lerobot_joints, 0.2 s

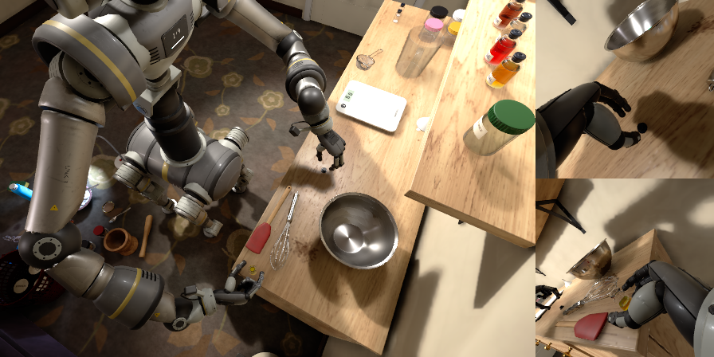R joints 50 66 -72 71 12 51 131, 570 -327 22, 2 98 -19, 100 -3 -4, 26, tips 13 13 105, 13 66 106, 5 37 61, -8 33 55, -18 32 48. L joints 56 31 -54 108 24 -73 46, 619 53 45, 4 -8 -100, -97 23 -6, 32, tips 13 -16 104, 20 -61 105, 5 -60 105, -9 -35 53, -19 -34 47. Torso joints 205. Camera 660 -403 769, -22 40 -89, 88 47 0
{"right_j1.pos": 50.2, "right_j2.pos": 66.0, "right_j3.pos": -71.6, "right_j4.pos": 70.6, "right_j5.pos": 12.3, "right_j6.pos": 50.6, "right_j7.pos": 131.3, "right_grip.pos": 32, "right_thumb_x.pos": 12.8, "right_thumb_y.pos": 12.5, "right_thumb_z.pos": 104.6, "right_index_x.pos": 12.8, "right_index_y.pos": 65.6, "right_index_z.pos": 105.7, "right_middle_x.pos": 5.0, "right_middle_y.pos": 36.7, "right_middle_z.pos": 61.3, "right_ring_x.pos": -8.1, "right_ring_y.pos": 33.3, "right_ring_z.pos": 54.8, "right_little_x.pos": -18.0, "right_little_y.pos": 32.4, "right_little_z.pos": 48.3, "left_j1.pos": 56.0, "left_j2.pos": 30.5, "left_j3.pos": -53.8, "left_j4.pos": 107.6, "left_j5.pos": 24.0, "left_j6.pos": -73.0, "left_j7.pos": 45.9, "left_grip.pos": 40, "left_thumb_x.pos": 12.9, "left_thumb_y.pos": -15.8, "left_thumb_z.pos": 104.2, "left_index_x.pos": 19.6, "left_index_y.pos": -60.8, "left_index_z.pos": 105.0, "left_middle_x.pos": 5.4, "left_middle_y.pos": -60.2, "left_middle_z.pos": 105.5, "left_ring_x.pos": -8.6, "left_ring_y.pos": -34.5, "left_ring_z.pos": 52.8, "left_little_x.pos": -18.5, "left_little_y.pos": -33.8, "left_little_z.pos": 46.7, "t1.pos": 204.7}

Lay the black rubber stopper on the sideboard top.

{"right_j1.pos": 51.3, "right_j2.pos": 66.7, "right_j3.pos": -71.9, "right_j4.pos": 66.8, "right_j5.pos": 11.4, "right_j6.pos": 54.6, "right_j7.pos": 133.4, "right_grip.pos": 33, "right_thumb_x.pos": 12.6, "right_thumb_y.pos": 12.0, "right_thumb_z.pos": 105.1, "right_index_x.pos": 12.8, "right_index_y.pos": 65.8, "right_index_z.pos": 105.6, "right_middle_x.pos": 4.7, "right_middle_y.pos": 37.0, "right_middle_z.pos": 61.7, "right_ring_x.pos": -8.1, "right_ring_y.pos": 34.3, "right_ring_z.pos": 57.8, "right_little_x.pos": -17.9, "right_little_y.pos": 32.5, "right_little_z.pos": 48.6, "left_j1.pos": 55.3, "left_j2.pos": 33.2, "left_j3.pos": -50.1, "left_j4.pos": 110.7, "left_j5.pos": 29.4, "left_j6.pos": -71.3, "left_j7.pos": 48.8, "left_grip.pos": 36, "left_thumb_x.pos": 12.1, "left_thumb_y.pos": -18.4, "left_thumb_z.pos": 104.1, "left_index_x.pos": 19.5, "left_index_y.pos": -59.9, "left_index_z.pos": 105.1, "left_middle_x.pos": 5.4, "left_middle_y.pos": -59.9, "left_middle_z.pos": 105.5, "left_ring_x.pos": -8.6, "left_ring_y.pos": -34.5, "left_ring_z.pos": 54.4, "left_little_x.pos": -18.5, "left_little_y.pos": -33.8, "left_little_z.pos": 47.7, "t1.pos": 204.4}
